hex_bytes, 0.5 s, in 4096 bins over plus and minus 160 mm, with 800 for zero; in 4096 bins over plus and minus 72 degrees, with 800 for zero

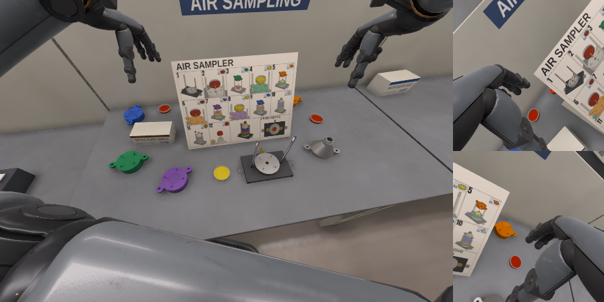R 317 198 399, 0 100 0, 21 0 98, 87, tips 17 -5 124, 28 97 125, 6 99 125, -13 40 67. L -226 201 427, 0 100 0, -20 0 -98, 96, tips 17 13 122, 29 -106 123, 6 -107 125, -18 -107 121. Base. Camera 497, 0 81 58, 100 0 0

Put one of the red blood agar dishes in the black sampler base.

6AEAB8C1C8077FF8574968028438057FF7C68088007D7800800800800800800800800800800000800800800800800800800800800800800800800800800
